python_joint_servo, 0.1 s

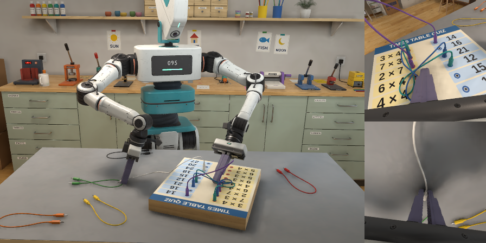R joints 72 36 -92 82 -113 92 -30, 494 -285 15, -5 -31 -95, 98 -18 0, 10. L joints 77 26 -106 66 -77 15 -18, 680 41 67, 53 -58 -62, -74 -68 0, 0. Torso joints 377. Base. Camera 1744 -385 660, -92 25 -30, 26 97 1
right.servo_j([1.255, 0.625, -1.605, 1.429, -1.967, 1.597, -0.531])
right.gripper.move(0.010)
left.servo_j([1.347, 0.452, -1.851, 1.155, -1.336, 0.257, -0.320])
left.gripper.move(0.000)
torso.move(0.377)
base.move(0.000, 0.000, 0.000)

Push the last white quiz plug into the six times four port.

right.servo_j([1.255, 0.624, -1.605, 1.427, -1.967, 1.596, -0.532])
right.gripper.move(0.000)
left.servo_j([1.305, 0.428, -1.772, 1.078, -1.282, 0.311, -0.433])
